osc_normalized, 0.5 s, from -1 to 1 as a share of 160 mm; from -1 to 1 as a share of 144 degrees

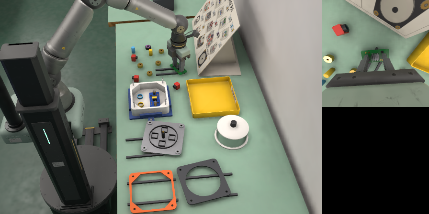R 160 -547 824, 0 0 -100, -87 -49 0, 40. Base. Camera -1079 -398 1912, 67 -3 -74, -8 -100 -3

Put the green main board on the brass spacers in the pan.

[0.000, 0.000, 0.000, -0.003, 0.002, 0.000, 1.00, 0.000, 0.000, 0.000]
